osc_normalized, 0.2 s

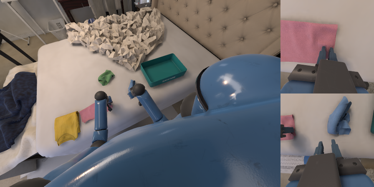R 437 -136 122, 40 7 -91, 17 -98 0, 29. L 502 82 18, 17 1 -99, -4 -100 -1, 14. Base. Camera 87 -30 809, 42 -21 -88, -45 -89 0

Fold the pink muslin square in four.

[0.000, 0.000, 0.000, 0.000, 0.000, 0.000, 0.38, -0.002, 0.008, 0.000, -0.004, 0.000, -0.001, 0.68, 0.000, 0.000, 0.000]
